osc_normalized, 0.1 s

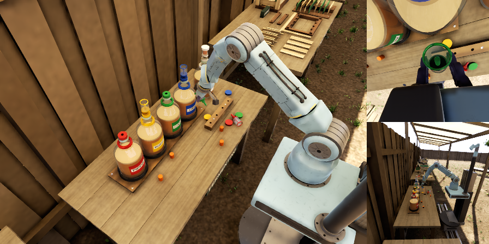R 625 -145 189, 29 -2 -96, -5 -100 0, 34. Base. Camera 146 667 1050, 39 -55 -74, -83 -56 -3

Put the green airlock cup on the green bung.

[0.023, 0.055, 0.078, 0.001, -0.072, 0.007, 0.42, 0.000, 0.000, 0.000]
